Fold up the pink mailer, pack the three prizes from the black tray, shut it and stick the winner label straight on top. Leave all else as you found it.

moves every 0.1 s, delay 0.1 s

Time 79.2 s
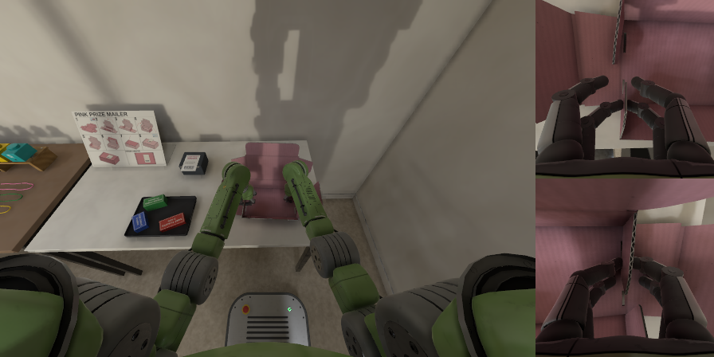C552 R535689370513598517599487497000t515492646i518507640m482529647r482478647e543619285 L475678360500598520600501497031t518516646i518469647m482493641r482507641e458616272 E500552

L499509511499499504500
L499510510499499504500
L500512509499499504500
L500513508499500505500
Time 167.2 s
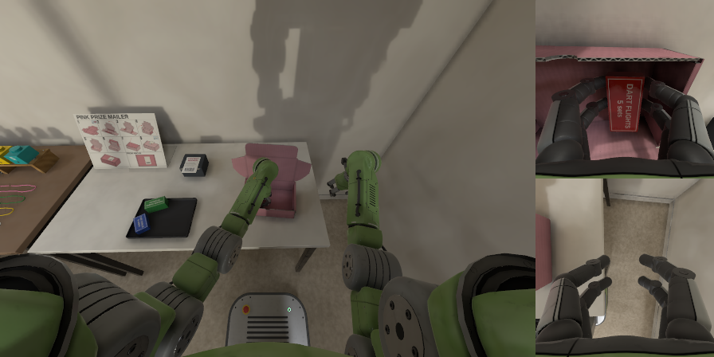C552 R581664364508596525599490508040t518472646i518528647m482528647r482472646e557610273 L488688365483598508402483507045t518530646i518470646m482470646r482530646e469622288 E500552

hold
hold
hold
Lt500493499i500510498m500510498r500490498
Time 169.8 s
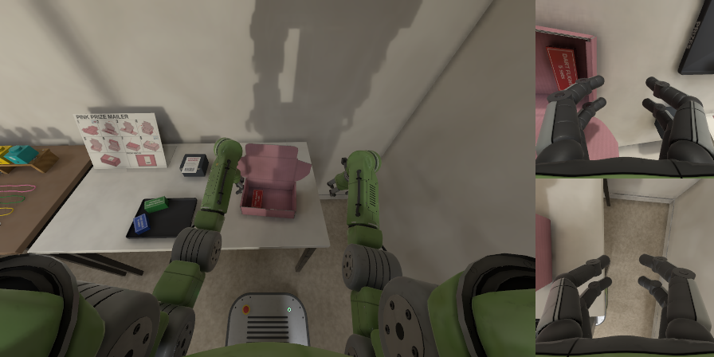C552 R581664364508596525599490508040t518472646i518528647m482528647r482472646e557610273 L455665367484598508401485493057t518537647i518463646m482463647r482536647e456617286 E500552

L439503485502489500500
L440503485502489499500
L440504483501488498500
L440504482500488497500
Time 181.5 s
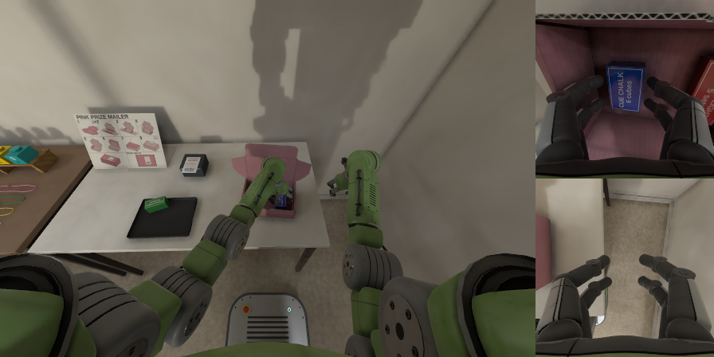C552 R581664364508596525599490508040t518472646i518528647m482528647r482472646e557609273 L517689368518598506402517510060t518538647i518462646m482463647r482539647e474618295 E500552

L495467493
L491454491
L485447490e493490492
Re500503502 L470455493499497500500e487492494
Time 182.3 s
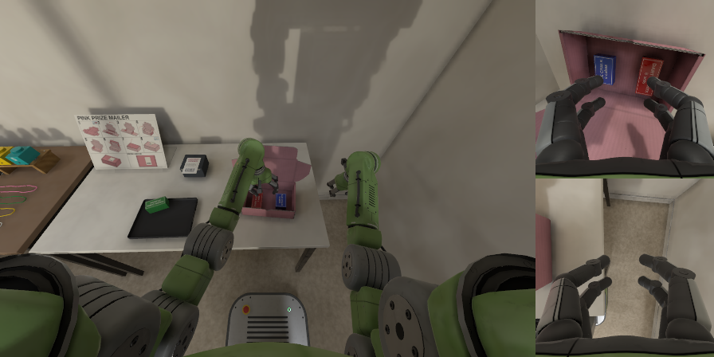C552 R581665364508596525599490508040t518472646i518528647m482528647r482472646e557611274 L495664365517598506402517495060t518538647i518462646m482462647r482538646e465615288 E500552

L439503503495474502500
L439502503495472502500
L439502502495470502500
L440502500495469502500
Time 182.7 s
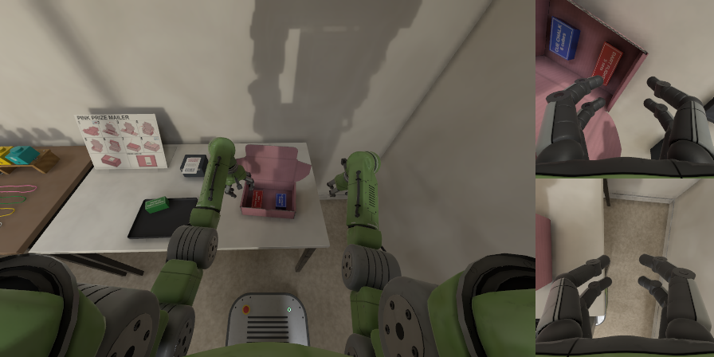C552 R581665364508596525599490508040t518472646i518528647m482528647r482472646e557611273 L468665367514599504412514455060t518538647i518462646m482462647r482538646e456614287 E500552

L440501499495468502500
L440501497496467503500
L440501496496466503500
L440502496496467503500
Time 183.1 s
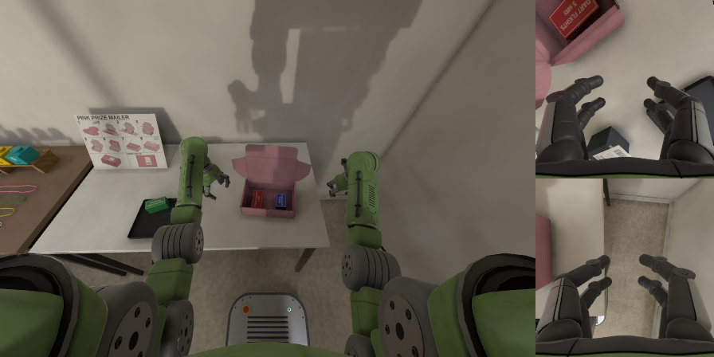C552 R581665364508596525599490508040t518472646i518528647m482528647r482472646e557611273 L442666366509600503444507418060t518538647i518462646m482462647r482538646e447612288 E500552

L440501496497468503500
L440501496498469503500e479497506
L440501496498470503500e477497508
L440501496498473503500
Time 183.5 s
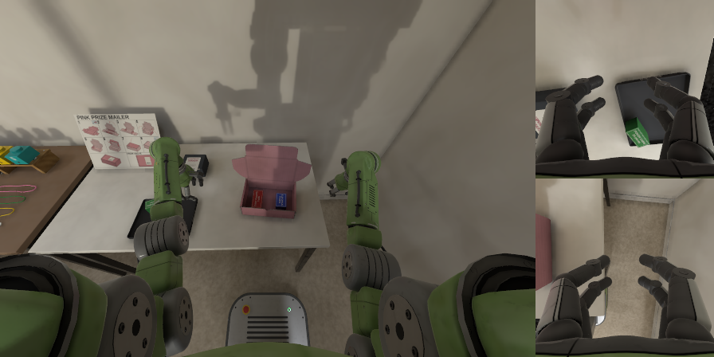C552 R581664364508596525599490508040t518472646i518528647m482528647r482472646e557610273 L415667365505600501489502401060t518538647i518462646m482462647r482538646e438609290 E500552

L440501496499475503500
L441501496500477503500
L442501496500481503500
L446501496500488502500
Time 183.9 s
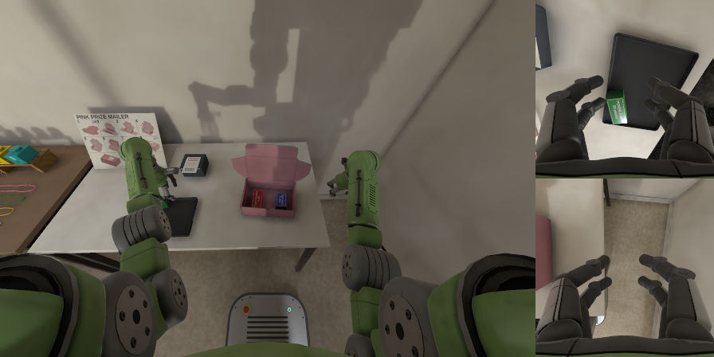C552 R581664364508596525599490508040t518472646i518528647m482528647r482472646e558610273 L389667363502600500526500404060t518538647i518462646m482462647r482538646e426605295 E500552

L451500497500495501500
L461500497
L471499498501500502500
L485499499
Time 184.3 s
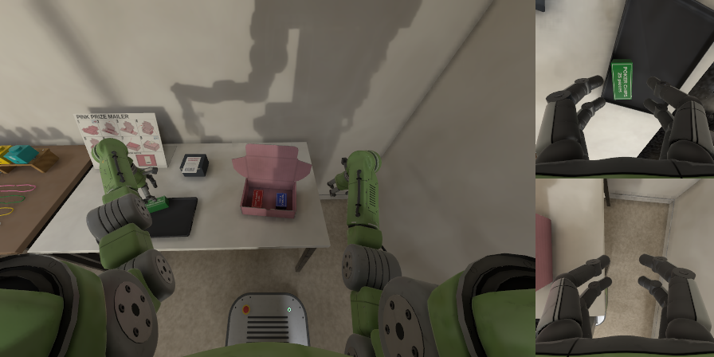C552 R581664364508596525599490508040t518472646i518528647m482528647r482472646e558610273 L369668362501600500534499406060t518538647i518462646m482462647r482538646e414600299 E500552

hold
hold
hold
hold
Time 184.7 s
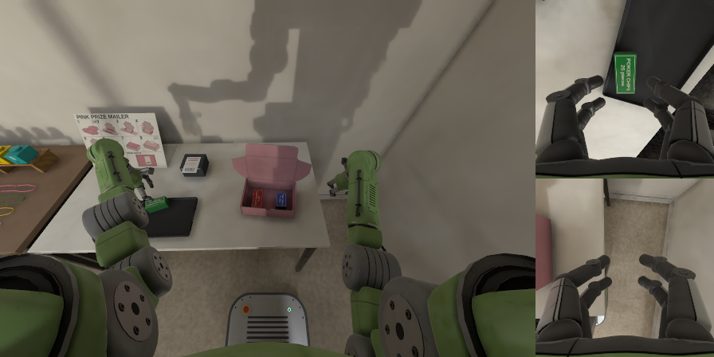C552 R581664364508596525599490508040t518472646i518528647m482528647r482472646e558610273 L366668362500600500534500406060t518538647i518462646m482462647r482538646e412599300 E500552

hold
L502499499
L503499499
hold
hold
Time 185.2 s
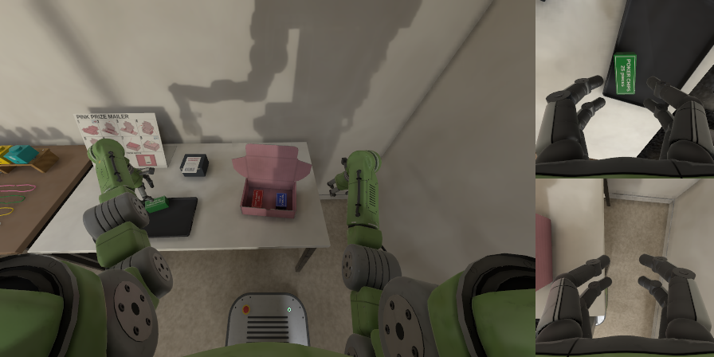C552 R581664364508596525599490508040t518472646i518528647m482528647r482472646e558610273 L367668362500600500534500406060t518538647i518462646m482462647r482538646e413599300 E500552

hold
L500512499500499500500t500503500i500496500m500497500r500503500
L500524499500498500500
L500531499500498500500i500497500m500497500
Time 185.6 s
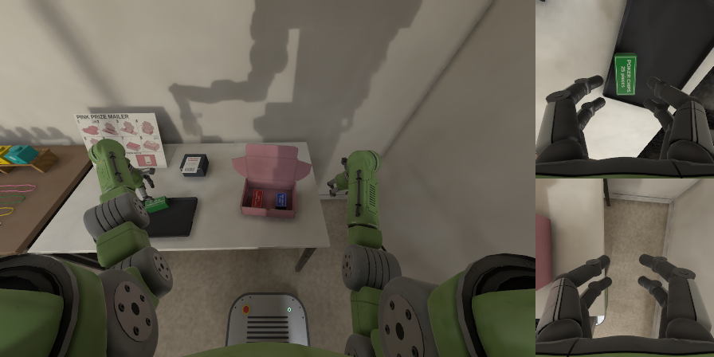C552 R581664364508596525599490508040t518472646i518528647m482528647r482472646e558610273 L366670362500600500535500406062t518539647i518461646m482462647r482539646e412600300 E500552

L500532500
L501529499
L501522499
L501511499
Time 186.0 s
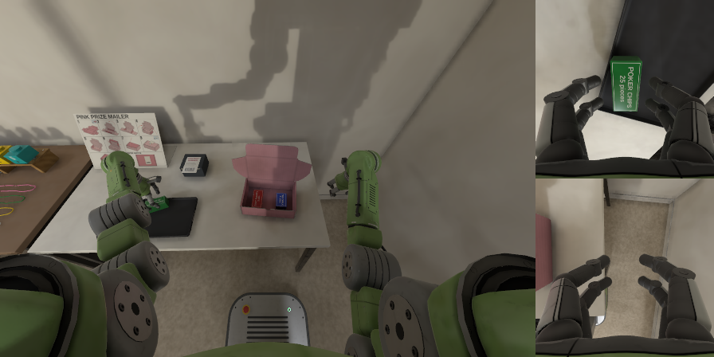C552 R581664364508596525599490508040t518472646i518528647m482528647r482472646e558610273 L367684362500600500536500407066t518541647i518459646m482459647r482541646e411603301 E500552

L501502499
hold
hold
hold
hold
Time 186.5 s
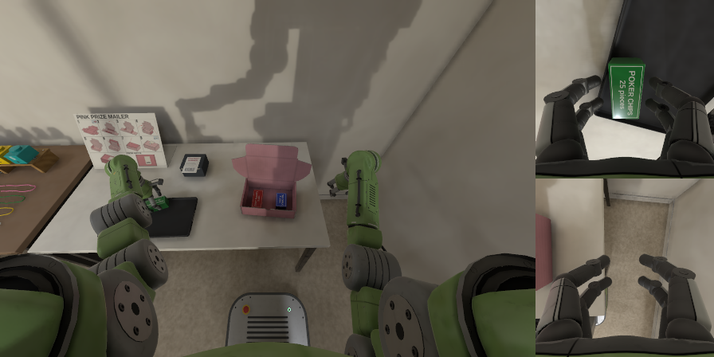C552 R581664364508596525599490508040t518472646i518528647m482528647r482472646e558610273 L366687362500600500536500407066t518541647i518459646m482459647r482541646e411604302 E500552

Lt500495500i500505500m500505500r500495500
hold
Lt500495500i500505500m500505500r500495500
Lt500495500i500505500m500505500r500495500
Lt500495500i500505500m500505500r500495500
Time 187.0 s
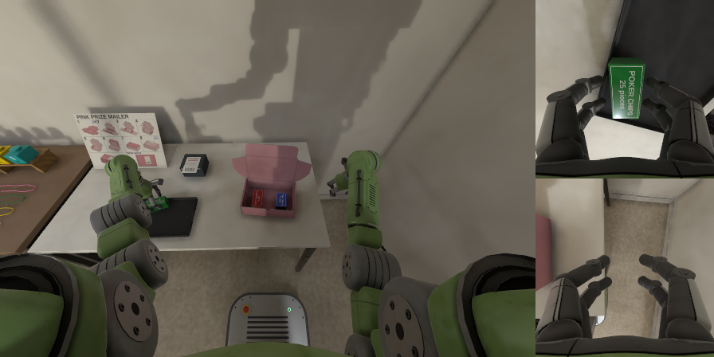C552 R581664364508596525599490508040t518472646i518528647m482528647r482472646e558610273 L366687362500600500536500407057t518536647i518463647m482464647r482536646e411604302 E500552

Lt500495500i500505500m500505500r500495500
Lt500494500i500505500m500505500r500495500
Lt500494500i500505500m500505500r500495500
Lt500499500i500505500m500505500r500495500
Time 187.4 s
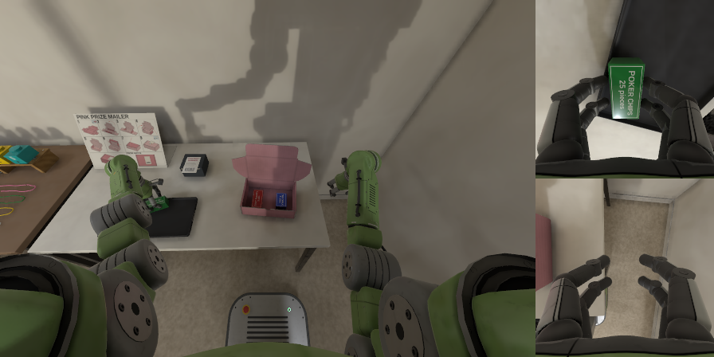C552 R581664364508596525599490508040t518472646i518528647m482528647r482472646e558610273 L366687362500600500536500407045t518530647i518469647m482469647r482531646e411604302 E500552

Li500505500m500505500r500495500
Lt500497499i500502500m500502500r500499500
Lt500493498i500506498m500506498r500493498
Lt500489498i500511497m500512497r500488497
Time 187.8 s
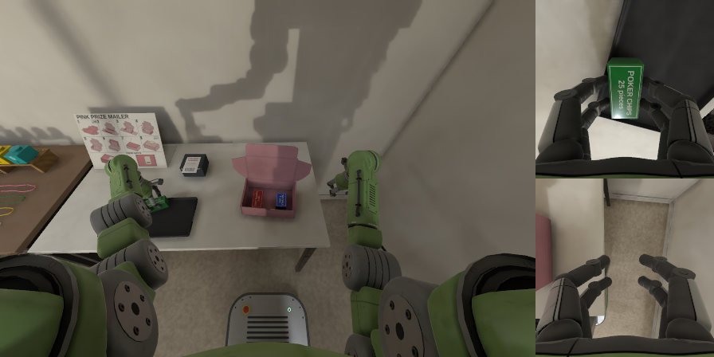C552 R581664364508596525599490508040t518472646i518528647m482528647r482472646e558610273 L366687362500600500536500407041t518529647i518471647m482472647r482529647e411604302 E500552

Lt500489497i500514496m500514496r500485496
L501491499i500514496
L501477499m500514496
L505463500
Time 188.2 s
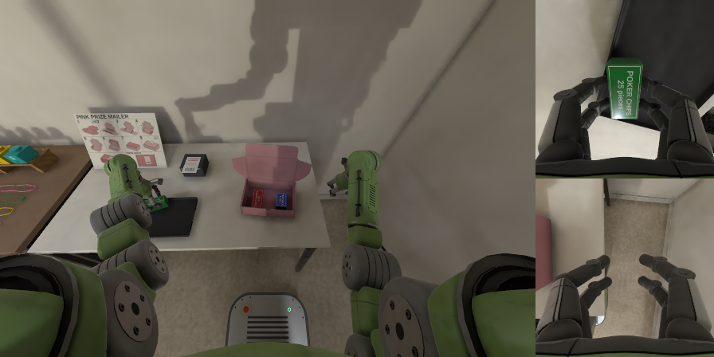C552 R581664364508596525599490508040t518472646i518528647m482528647r482472646e558610273 L367685362500600500536500407039t518527646i518472646m482472646r482527646e411604301 E500552

L512454499500502500500e509493495
L526459500500508500500
L542474502501514500500
L552488503500519499500
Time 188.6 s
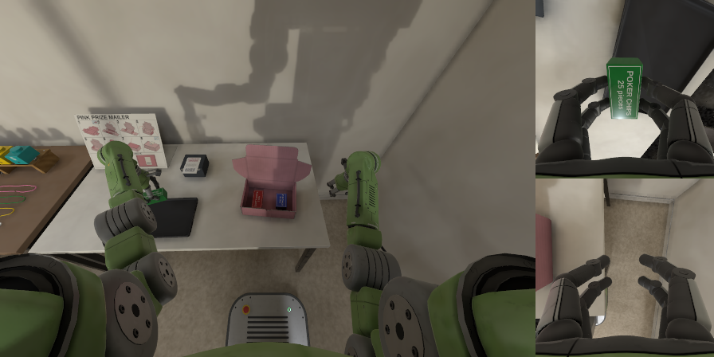C552 R581664364508596525599490508040t518472646i518528647m482528647r482472646e558610273 L374670363499600501529501404039t518527646i518472646m482473646r482527646e416603298 E500552

L555492504500523499500
L556494504501525500500
L556495503501527500500
L556495503500530500500
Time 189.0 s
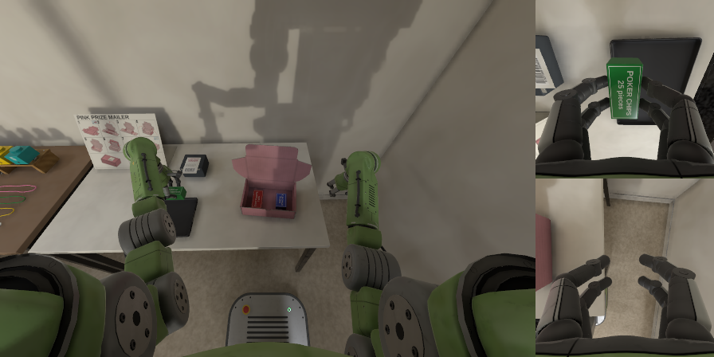C552 R581665364508596525599490508040t518472646i518528647m482528647r482472646e558610273 L397667365499600502494502400039t518527646i518472646m482473646r482527646e429608293 E500552

L556495503500531500500
L556495503501532500500
L555495503501532500500
Re500499501 L555495503501532500500e520508498
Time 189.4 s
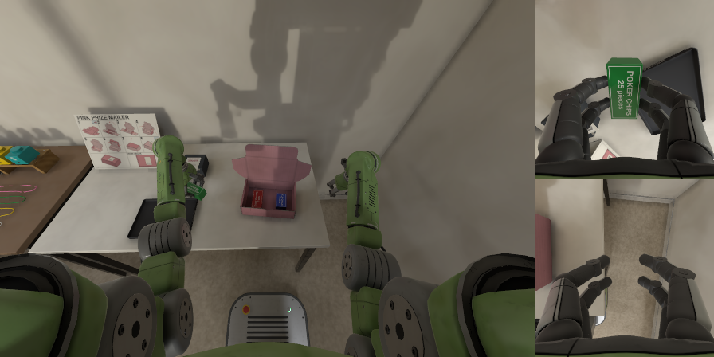C552 R581664364508596525599490508040t518472646i518528647m482528647r482472646e557610273 L421665367500600504450503414039t518527646i518472646m482473646r482527646e439611290 E500552

L555495503501533501500
L555496503501532501500
L555494504501531500500
L554495502501530500500
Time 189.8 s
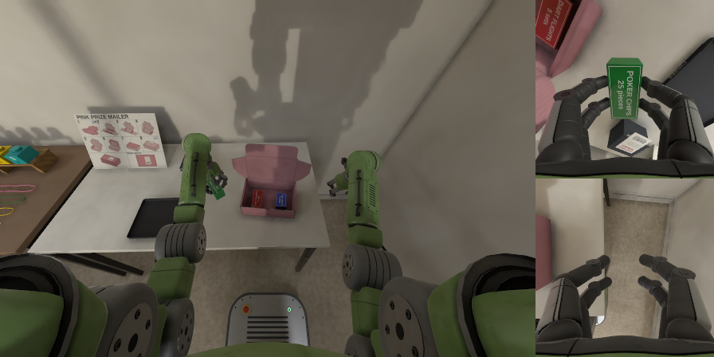C552 R581664364508596525599490508040t518472646i518528647m482528647r482472646e557609273 L445663368500600505415502447039t518527646i518472646m482473646r482527646e448613289 E500552

L554496500501528501500
L554497498501526501500
L554497497501523501500
L554498495501520501500
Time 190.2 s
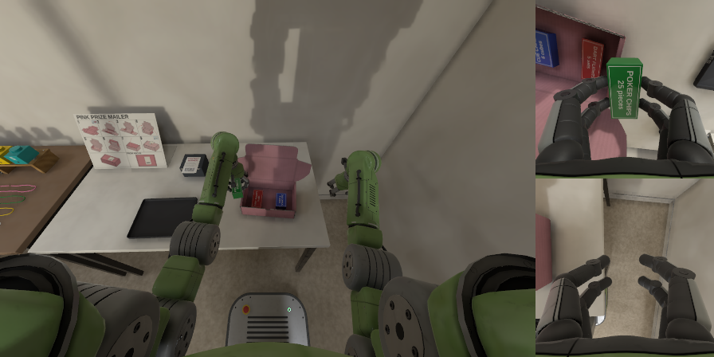C552 R581664364508596525599490508040t518472646i518528647m482528647r482472646e557610273 L469661369500600506401501487039t518527646i518472646m482473646r482527646e457613289 E500552

L553499494501517500500
L550498494501512500500
L544499495
L537498496500501499500
